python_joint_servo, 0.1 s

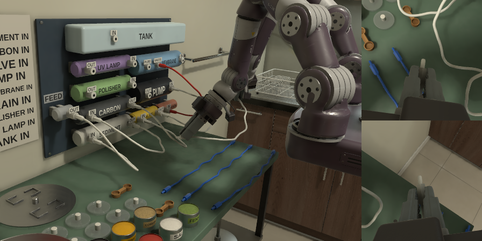R joints -19 27 9 126 100 -41 -43, 428 -213 1064, 33 -57 -75, -73 -66 18, 11. L joints -24 31 15 124 84 -38 -15, 430 170 1017, 43 48 -77, 74 -67 0, 11. Torso joints 808. Base. Camera -69 1041 1398, 49 -81 -32, -85 -53 6
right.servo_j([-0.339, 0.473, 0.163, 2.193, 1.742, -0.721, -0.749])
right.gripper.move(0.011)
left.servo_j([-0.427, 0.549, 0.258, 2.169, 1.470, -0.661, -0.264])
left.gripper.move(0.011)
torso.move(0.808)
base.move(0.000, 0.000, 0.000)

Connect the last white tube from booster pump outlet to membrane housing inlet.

right.servo_j([-0.272, 0.456, 0.098, 2.155, 1.709, -0.680, -0.993])
right.gripper.move(0.000)
left.servo_j([-0.426, 0.564, 0.199, 2.109, 1.438, -0.615, -0.428])
left.gripper.move(0.000)
